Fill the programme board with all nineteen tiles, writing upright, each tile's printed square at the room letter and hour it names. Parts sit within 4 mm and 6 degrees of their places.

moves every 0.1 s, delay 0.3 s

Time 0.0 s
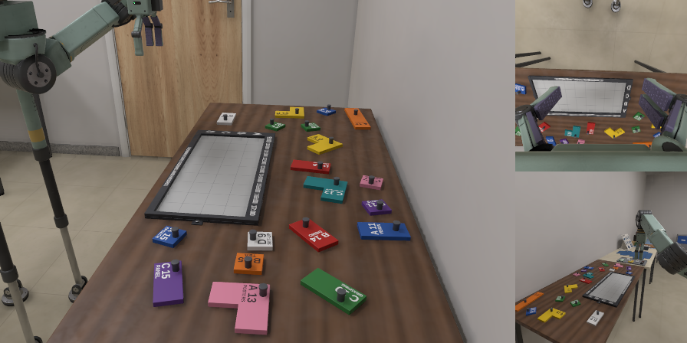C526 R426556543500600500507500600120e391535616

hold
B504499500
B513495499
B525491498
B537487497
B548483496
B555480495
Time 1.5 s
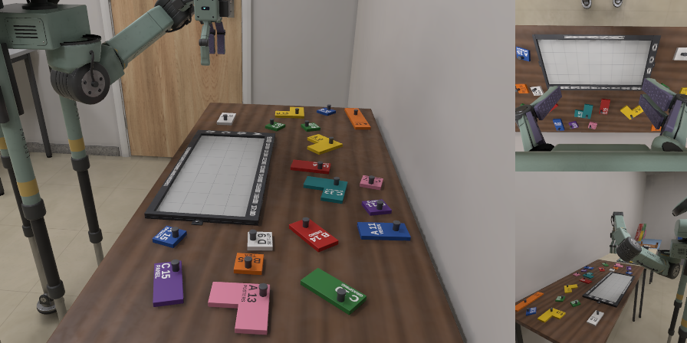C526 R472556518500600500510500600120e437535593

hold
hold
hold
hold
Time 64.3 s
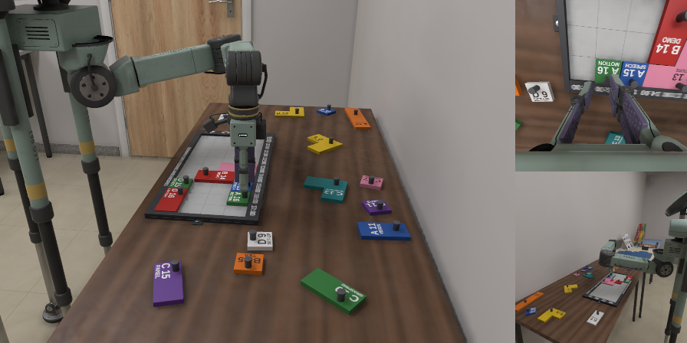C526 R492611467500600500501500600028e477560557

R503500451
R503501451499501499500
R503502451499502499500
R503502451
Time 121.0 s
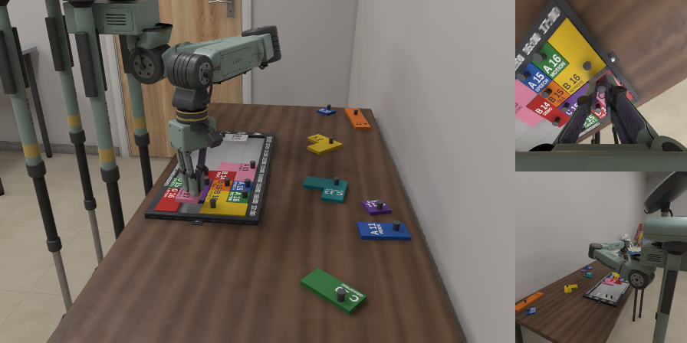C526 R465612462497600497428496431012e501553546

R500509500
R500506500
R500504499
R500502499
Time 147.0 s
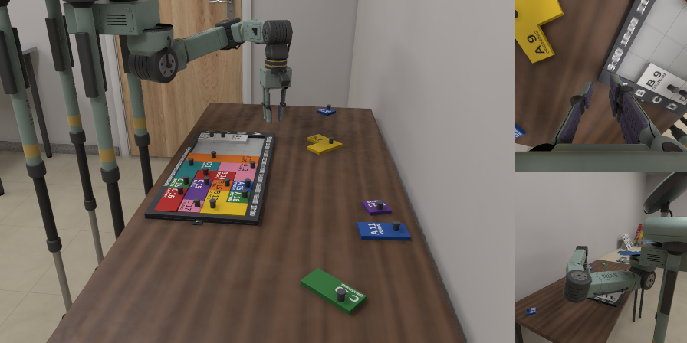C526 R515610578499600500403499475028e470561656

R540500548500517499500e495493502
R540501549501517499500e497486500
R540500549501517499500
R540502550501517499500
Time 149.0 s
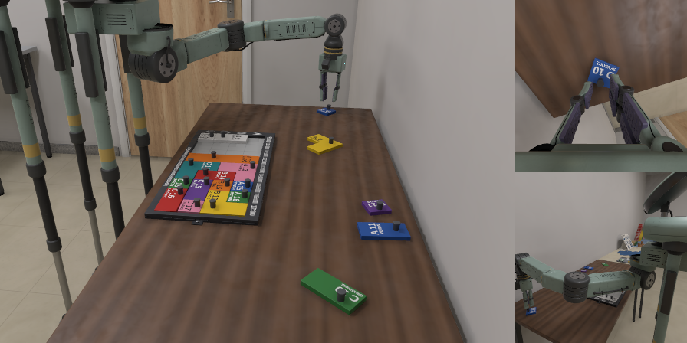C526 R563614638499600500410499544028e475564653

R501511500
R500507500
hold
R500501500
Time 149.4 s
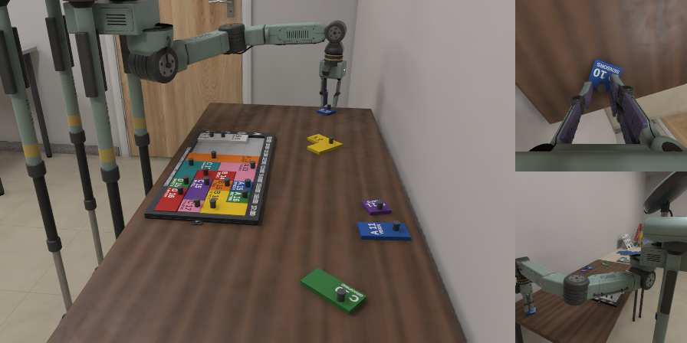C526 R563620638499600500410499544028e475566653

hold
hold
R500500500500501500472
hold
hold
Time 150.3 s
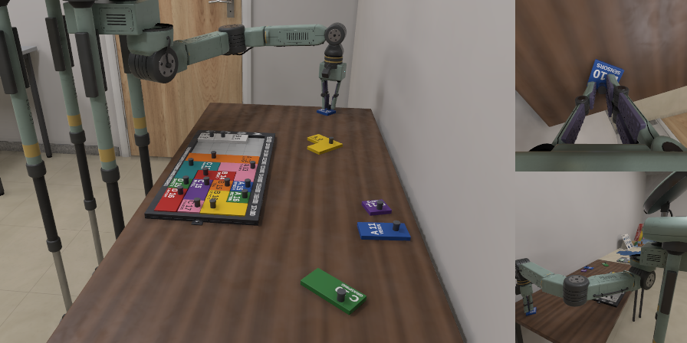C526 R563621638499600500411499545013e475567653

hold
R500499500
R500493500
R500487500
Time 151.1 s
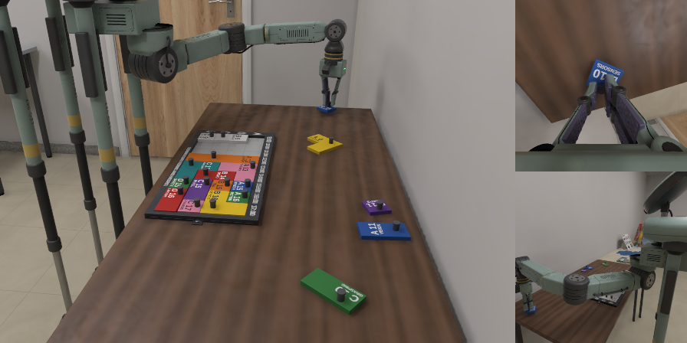C526 R563617638499600500411499545012e475565653

R500492500
hold
hold
hold
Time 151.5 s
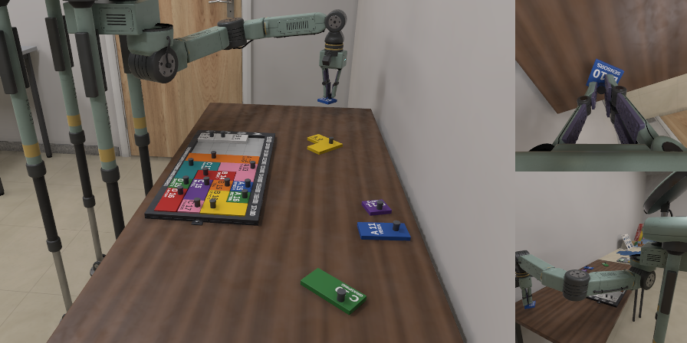C526 R563610638500600500411500545012e475561652

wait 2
B500499501
B500496502
B499491503
B498487503
B497484505
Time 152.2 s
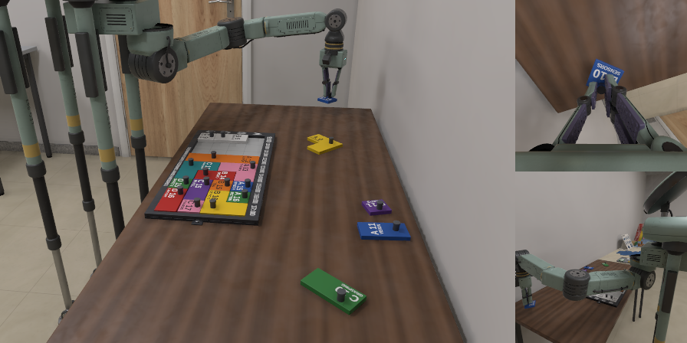C526 R563609638500600500411500545012e474561652

B497481506
B497477507
B497474508
B496472509
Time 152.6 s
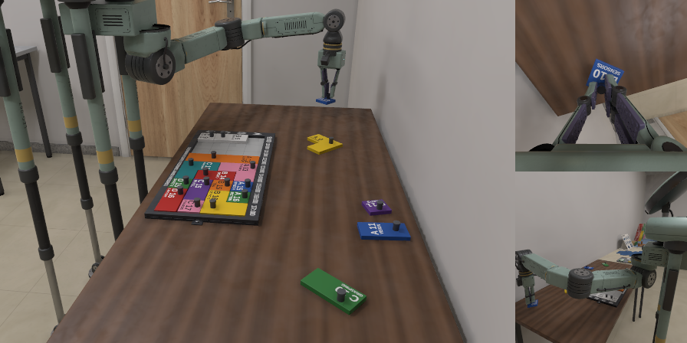C526 R560609634500600500410500544012e472561647

B496469510
B495466511
B495463512
B495462512
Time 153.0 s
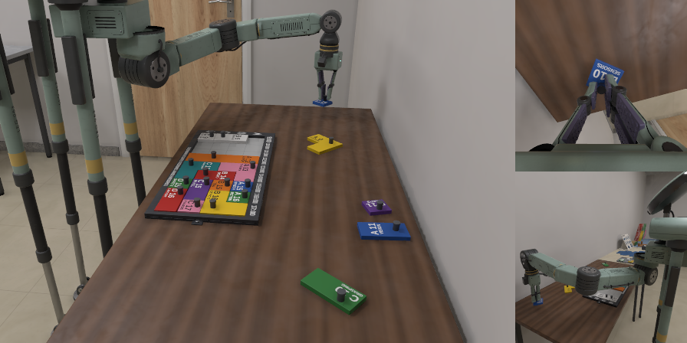C526 R556609627500600500409500541012e467561638

B495461512
B495459513
B494457514
B494457514
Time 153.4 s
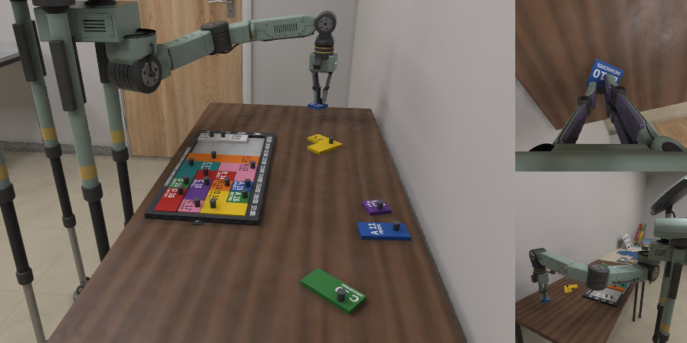C526 R552609619500600500408500538012e463561628

B494457514
B495456514
B494455514
B494455514
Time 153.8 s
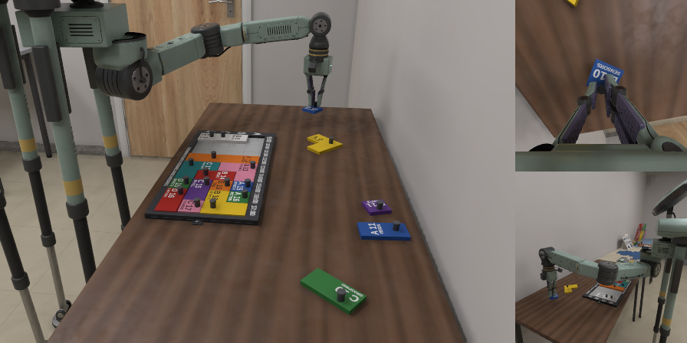C526 R545609607500600500406500534012e456561611

B494457514
B495458514
B495458513
B495459512
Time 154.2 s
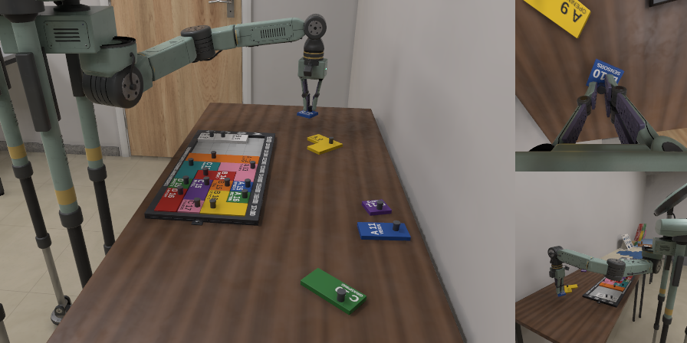C526 R541609597500600500405500530012e452561599

B495462512
B495465511
B495466511
B496469510
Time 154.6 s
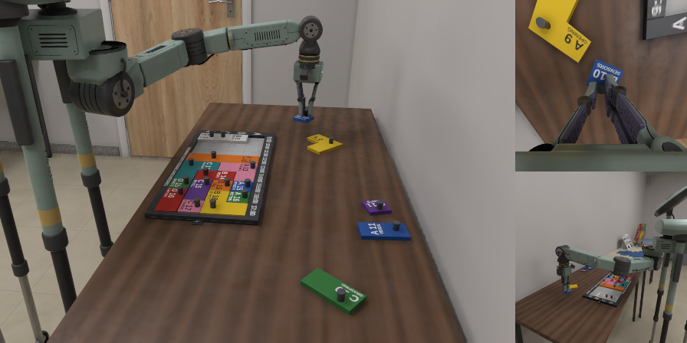C526 R536609585500600501403500526012e446561581

B496472509
B496475508
B497477507
B498481506
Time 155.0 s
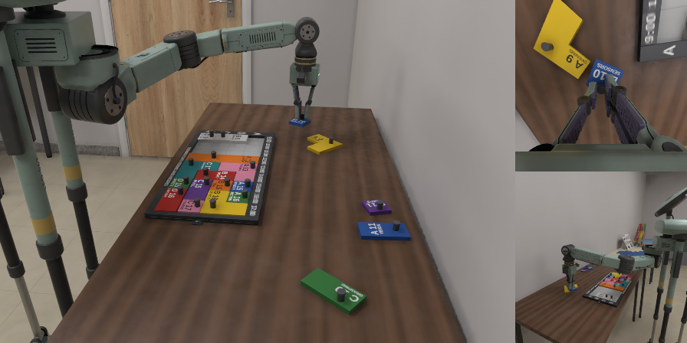C526 R533609577500600500403500523012e444561572

B498484505
B498487504
B498491503
B499495502
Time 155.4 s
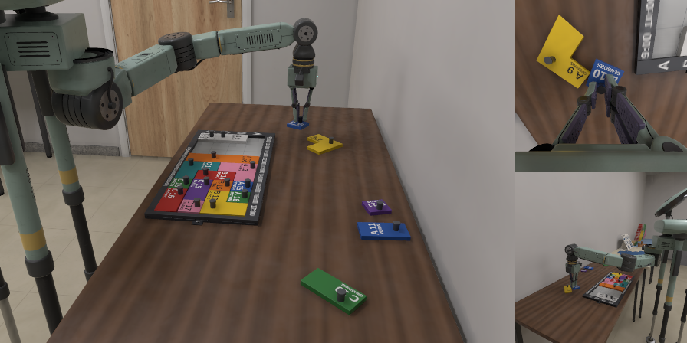C526 R531609572500600500402500521012e442561564

hold
hold
R493500498500503500500
R483500495500508500500
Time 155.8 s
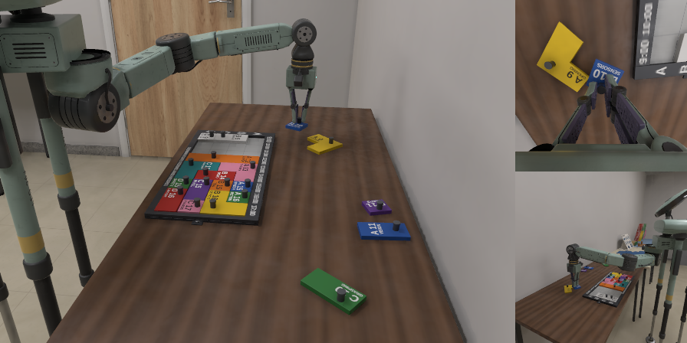C526 R530609570500600500402500520012e441561561

R467500492500515500500
R453500488499522500500
R446500487499525501500
R444500486499526501500
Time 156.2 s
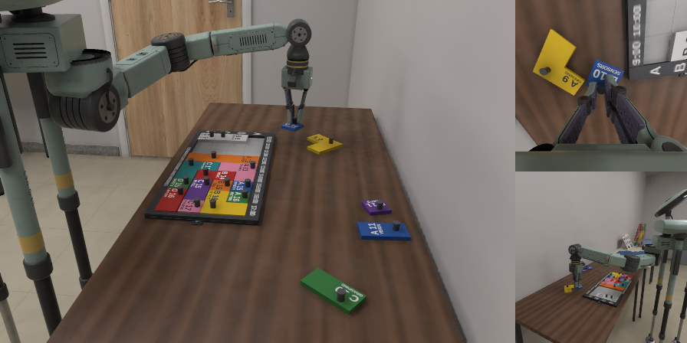C526 R525609568501600501404500529012e437561563

R445501485499526501500
R444501485499526501500e447497501
R444501486499526502500e446492497
R444501486499526502500e448497494
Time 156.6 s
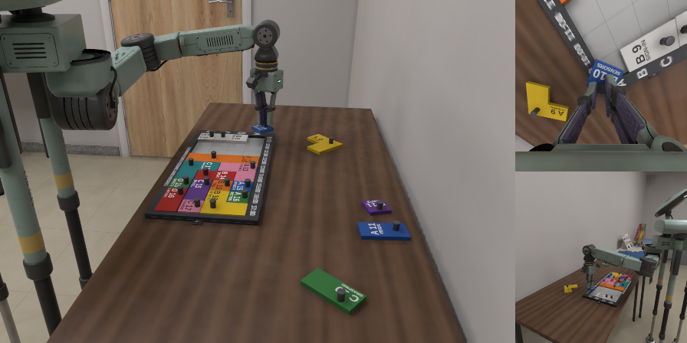C526 R502610562501600501422500562012e415563568

R447501487499525501500e451505492
R452501488499522501500e456506490
R463501490499517501500e466507491
R473501493500513501500
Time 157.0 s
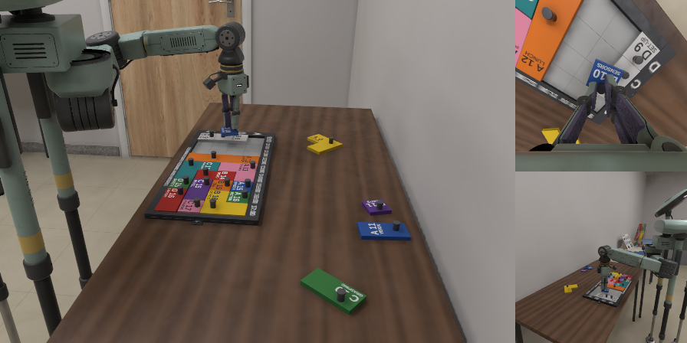C526 R475610555501600501456500590012e385563566

R484500496500508501500
R493500499
R498500500499501501500
hold
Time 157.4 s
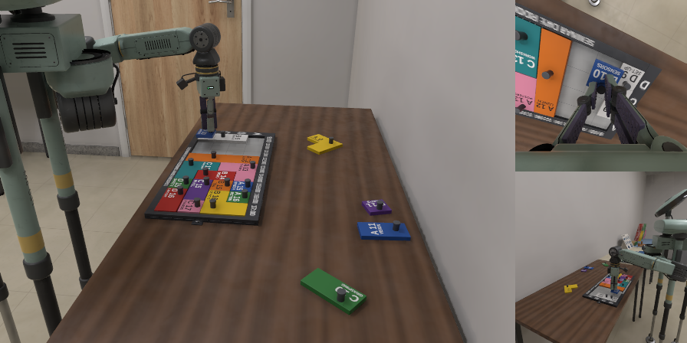C526 R462610552501600500474500597012e373565562

R500500500500500500500
hold
hold
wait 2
R500500499
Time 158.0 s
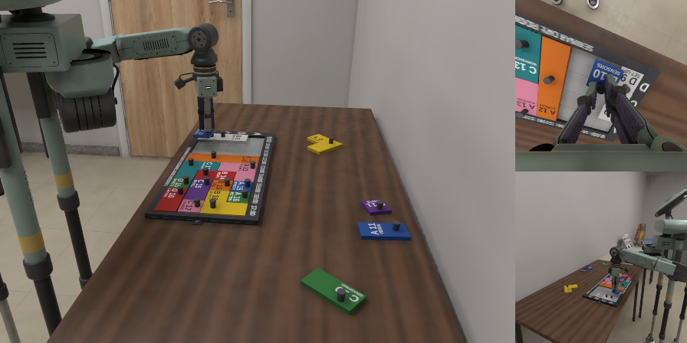C526 R462610552500600500475500597012e373565562

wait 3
R501506501500498500500
R501512502500497500500
R501514501500498500500
R500512500
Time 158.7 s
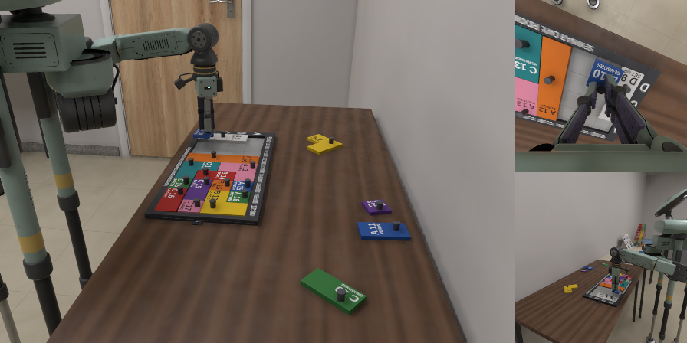C526 R462611551500600500475500597012e373565562

R500511500
R500509501
R499506501
R498503502
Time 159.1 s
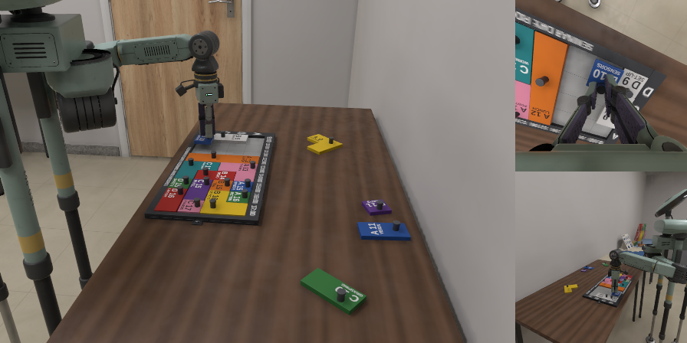C526 R462616552500600500472500596012e373568563

R498502502
R499502501
hold
hold
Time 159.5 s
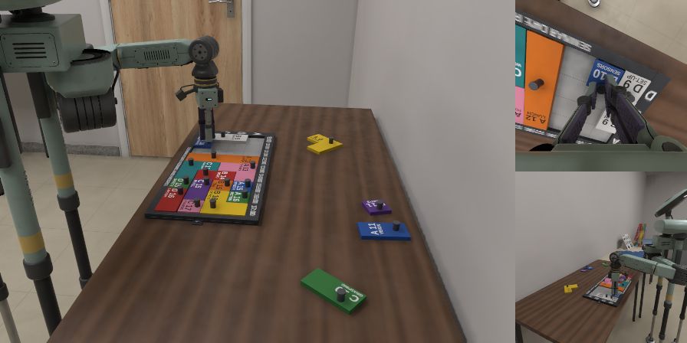C526 R462619552500600500472500596012e373569562

R500501500500500500516
hold
hold
hold
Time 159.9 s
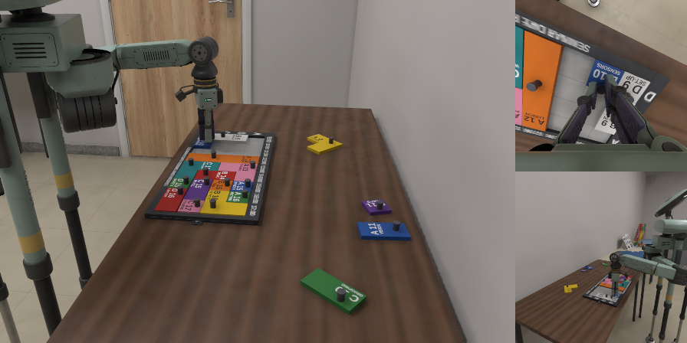C526 R461619553500600500472500596012e372569562

hold
hold
R500497500
R500493500
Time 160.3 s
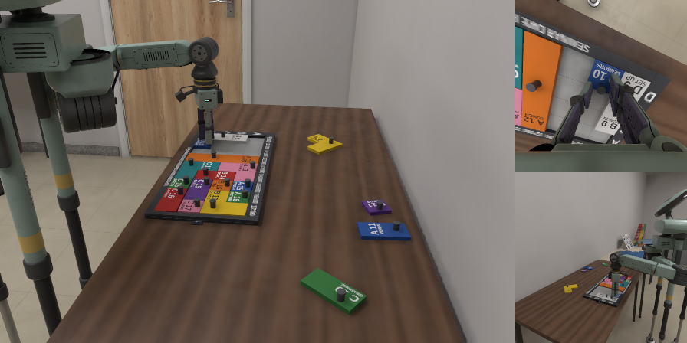C526 R461619553500600500472500596028e372569562

R500488500
R500485500
R503485497
R509488493500501500500
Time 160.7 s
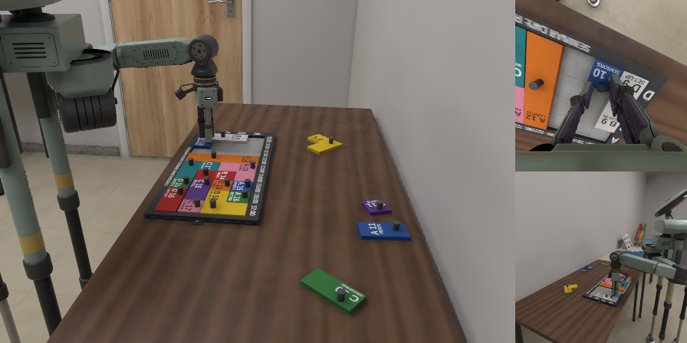C526 R461617553500600500472500596028e372568562

R520491483500503500500
R533494472500505500500
R541498465500505500500
R545500462500506500500
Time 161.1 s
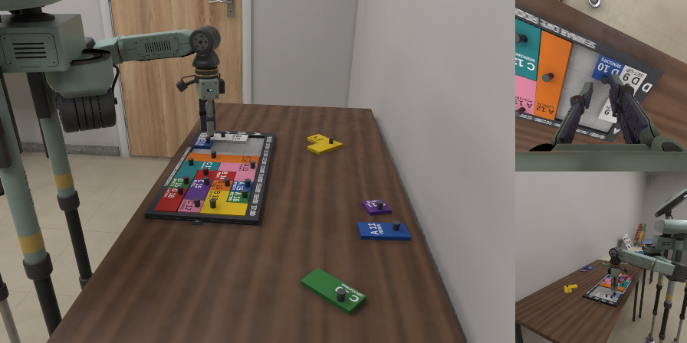C526 R464611550500600500473500596028e375565563

R545500461500506500500
R545500461500506500500
R544500463500506499500
R546500461499506499500
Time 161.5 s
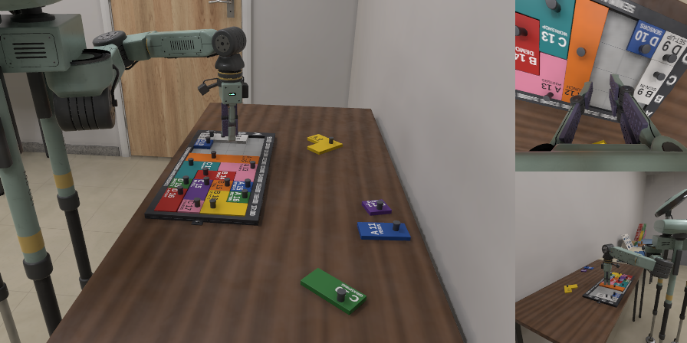C526 R485610532499600500483500598028e403560568

R546500461499506499500
R545500462500506499500
R546500461500507499500
R545500461500507499500
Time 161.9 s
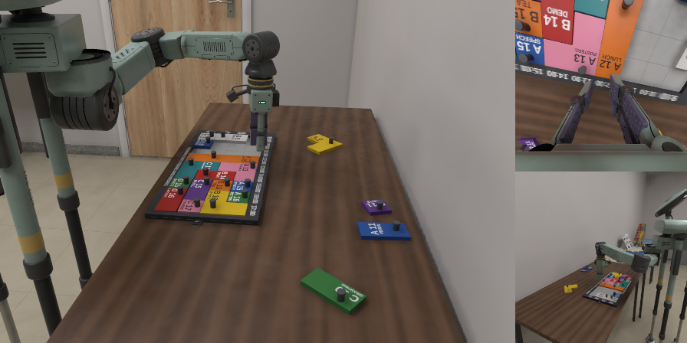C526 R505610516499600500491500600028e429558565

R544500462500506499500
R544500462500506499500
R545500462500506499500
R546501462500506499500
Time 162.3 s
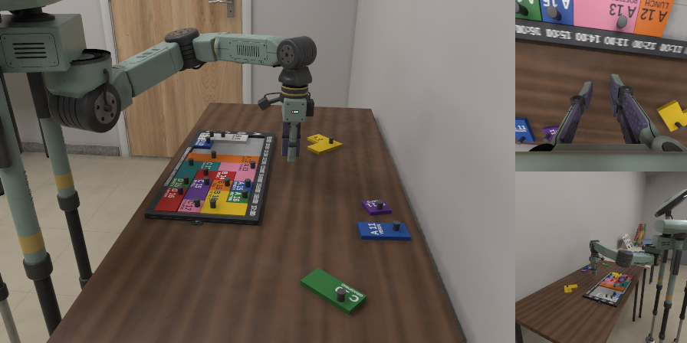C526 R522610501499600500500500600028e448557557

R547501462500506499500
R546503463500506499500
R544504463500506499500
R541506466500505498500
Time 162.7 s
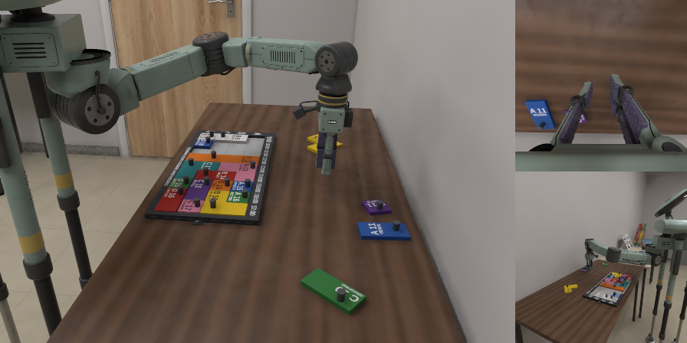C526 R544610482499600500511500599028e474557536

R535506472500505498500
R527506479500504499500
R517504487500502499500
R509503495
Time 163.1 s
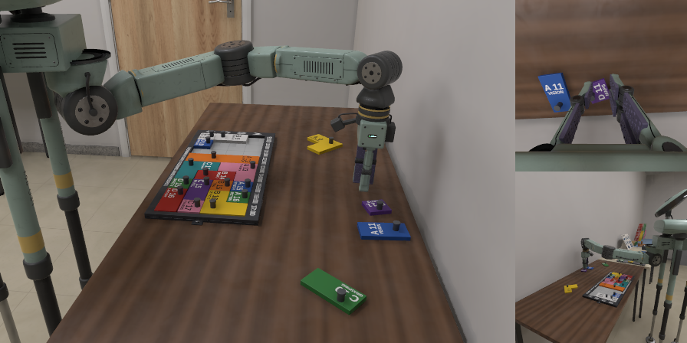C526 R562612466499600500519500598028e487559516

hold
R501501501
hold
hold
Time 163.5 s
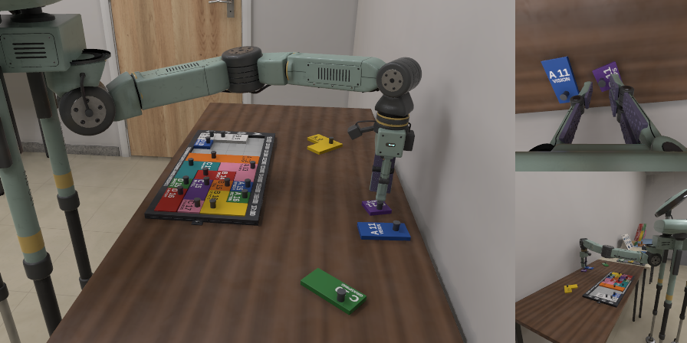C526 R567614463499600500521500598028e490560509

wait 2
R501505500
R501510500
R501513500
R500513500
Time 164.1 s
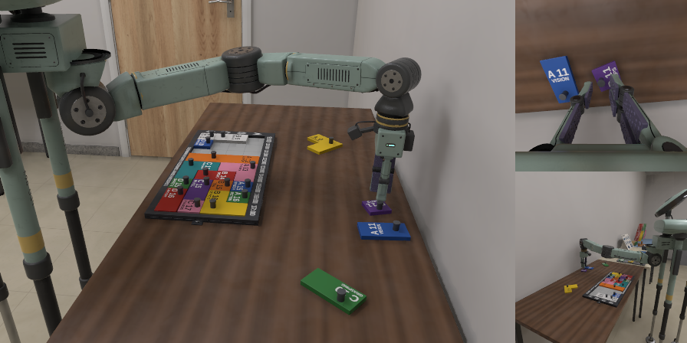C526 R567614463500600500521500598028e490561510

R500510500
R500507500
hold
hold
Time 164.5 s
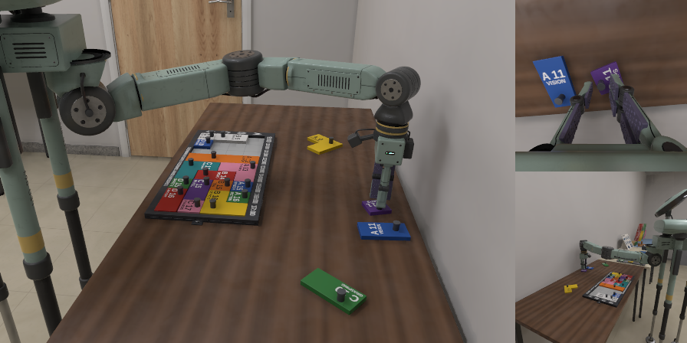C526 R567619463500600500521500598028e490563510

hold
R500500500500500500472
hold
hold
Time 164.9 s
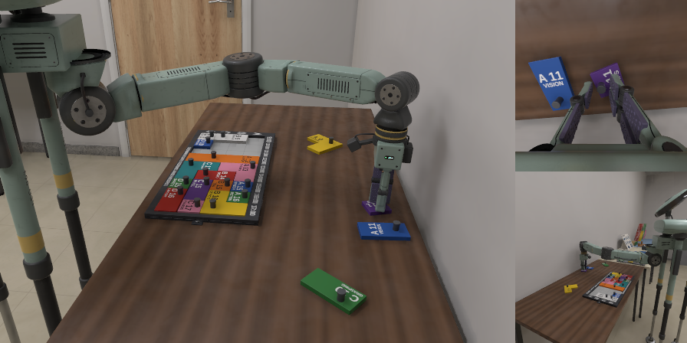C526 R567621463500600500521500598028e490564510

hold
hold
hold
hold
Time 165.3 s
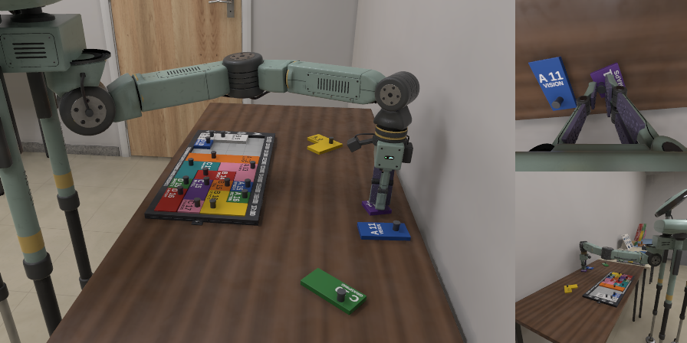C526 R567621463500600500521500598013e490564510

hold
R500496500
R500490500
R500484500
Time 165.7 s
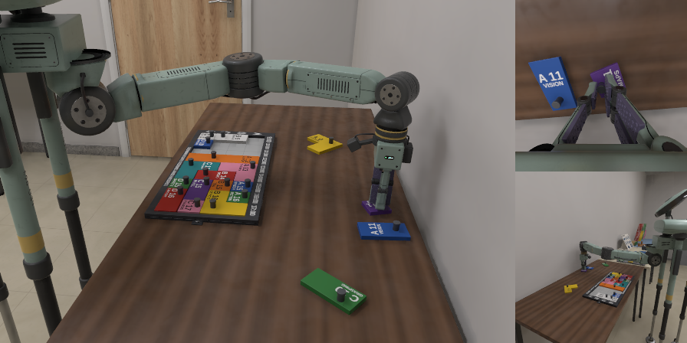C526 R567621463500600500521500598012e490564510

R500479500
R496479502500499500500
R490484507500497500500
R479488517500493500500
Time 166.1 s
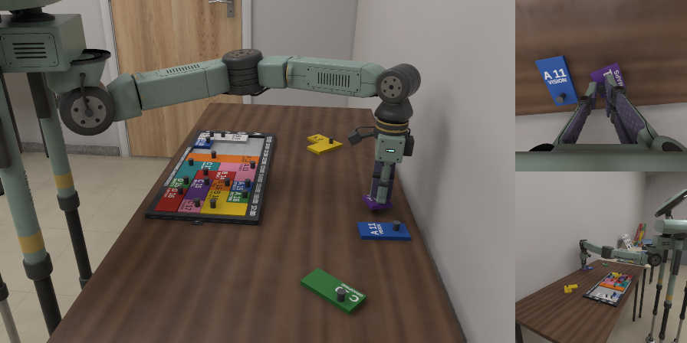C526 R567614463500600500521500598012e490560509

R464492527500487501500
R453495534500484501500
R450498537499483501500
R450500537499482501500
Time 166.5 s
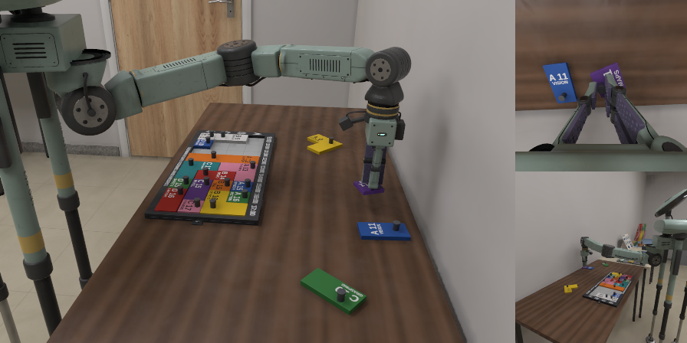C526 R558609469501600501510499600012e484557521

R450500537500482502500
R450500537500483502500
R449500537500482501500
R449500536500482501500
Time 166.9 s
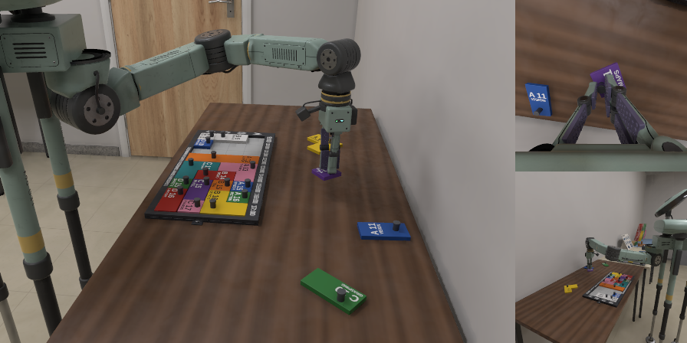C526 R536608485501600500483500599012e466555543

R450500536500483502500
R449500538500482501500
R450501537499482501500
R449501537499482501500
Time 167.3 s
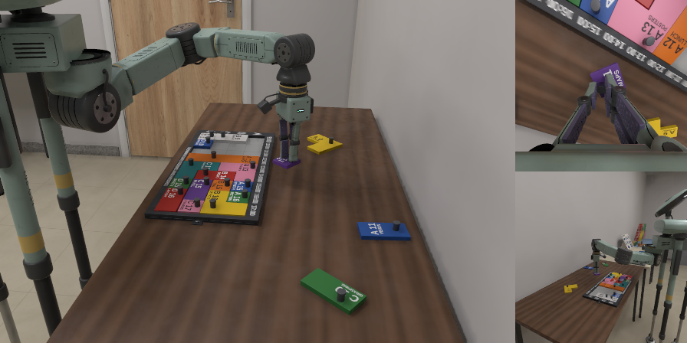C526 R514608502501600501458500591012e443554559

R450500537500483501500
R451500536500483501500
R449502537500482501500
R451503536500483501500
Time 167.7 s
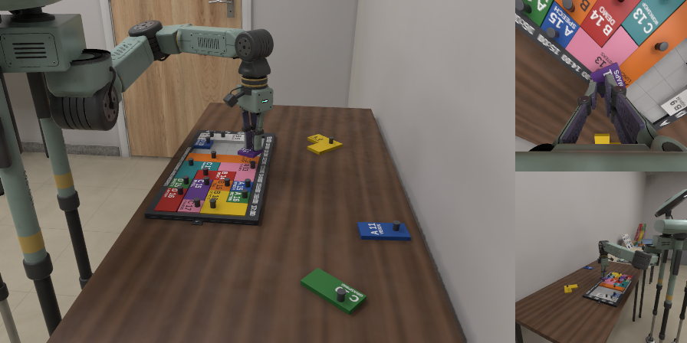C526 R492608517501600500436501577012e415554566

R454504534500484501500
R461504529500486501500
R471504522500489501500
R481503514500493501500
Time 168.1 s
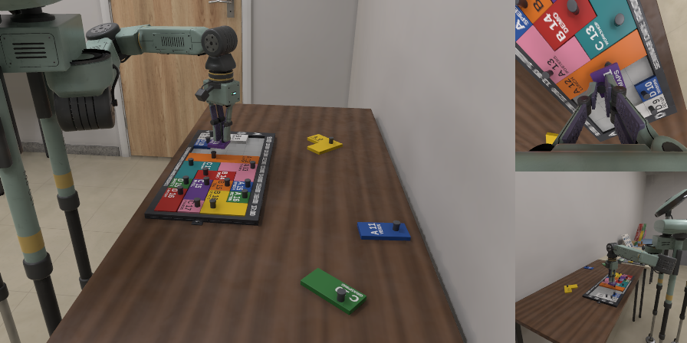C526 R473609531501600500420501560012e393556566

R490502507
R497501503
hold
hold
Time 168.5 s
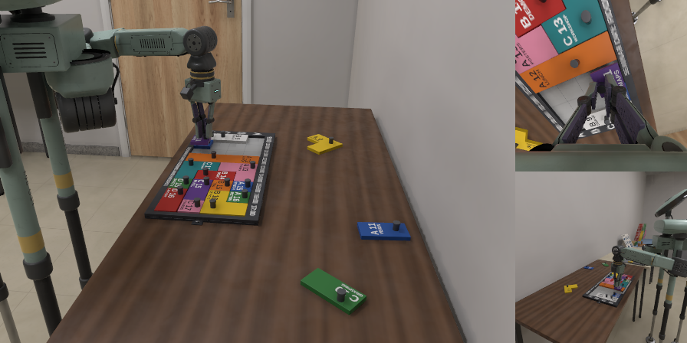C526 R461611540500600500412500548012e374559562

R500500500500499500500
hold
hold
R500504499500501500500
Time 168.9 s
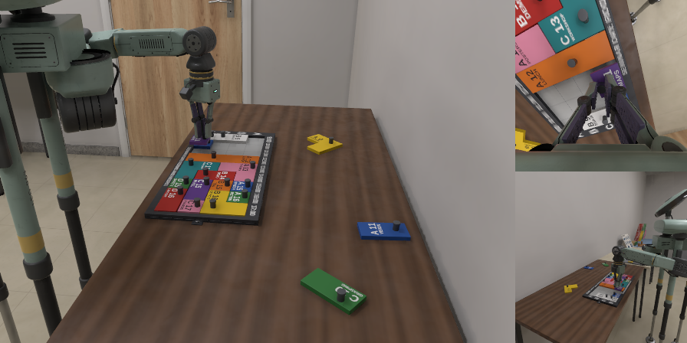C526 R461611540500600500412500548012e374559562

R501509499
R501512500
R500512500
R500510500
